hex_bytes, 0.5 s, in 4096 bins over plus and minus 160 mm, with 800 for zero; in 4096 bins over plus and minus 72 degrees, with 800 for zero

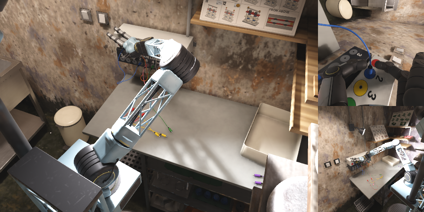R -239 890 1357, -62 46 63, -46 -87 19, 18, tips 0 -22 158, 30 121 160, 0 20 160, -30 122 159. Base. Camera 1239, -1 72 70, 100 2 0

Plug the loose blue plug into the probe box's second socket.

802801804800800800FA780081E8018008008008007AD800800800800800800800
